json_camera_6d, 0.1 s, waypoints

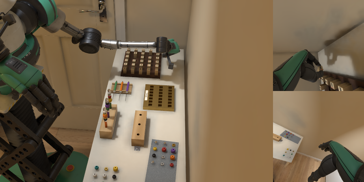R -253 25 812, 0 75 67, 95 21 -23, 96, tips 15 -12 123, 21 106 124, 4 106 125, -13 107 122, -28 104 102. L 159 -186 1672, -28 20 94, -90 30 -33, 5, tips 15 -32 124, 16 -58 126, 7 -44 67, -10 -41 59, -21 -40 54. Base. Camera 1036, 0 -75 -66
{"right": {"position": [-0.253, 0.025, 0.812], "rotation": [0.311, -0.633, 0.709, 0.950, 0.210, -0.230], "gripper": 0.096, "thumb": [0.015, -0.012, 0.123], "index": [0.021, 0.106, 0.124], "middle": [0.004, 0.106, 0.125], "ring": [-0.013, 0.107, 0.122], "little": [-0.028, 0.104, 0.102]}, "left": {"position": [0.159, -0.186, 1.672], "rotation": [0.347, 0.933, -0.095, -0.896, 0.301, -0.326], "gripper": 0.005, "thumb": [0.015, -0.032, 0.124], "index": [0.016, -0.058, 0.126], "middle": [0.007, -0.044, 0.067], "ring": [-0.010, -0.041, 0.059], "little": [-0.021, -0.040, 0.054]}, "base": [0.000, 0.000, 0.000]}

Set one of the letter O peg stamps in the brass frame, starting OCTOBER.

{"right": {"position": [-0.253, 0.026, 0.812], "rotation": [0.312, -0.631, 0.710, 0.950, 0.204, -0.235], "gripper": 0.096, "thumb": [0.015, -0.012, 0.123], "index": [0.021, 0.106, 0.124], "middle": [0.004, 0.106, 0.125], "ring": [-0.013, 0.107, 0.122], "little": [-0.028, 0.104, 0.102]}, "left": {"position": [0.156, -0.179, 1.653], "rotation": [0.333, 0.879, -0.341, -0.932, 0.251, -0.262], "gripper": 0.000, "thumb": [0.016, -0.038, 0.123], "index": [0.017, -0.052, 0.124], "middle": [0.007, -0.045, 0.065], "ring": [-0.010, -0.041, 0.059], "little": [-0.021, -0.041, 0.053]}, "base": [0.000, 0.001, 0.000]}
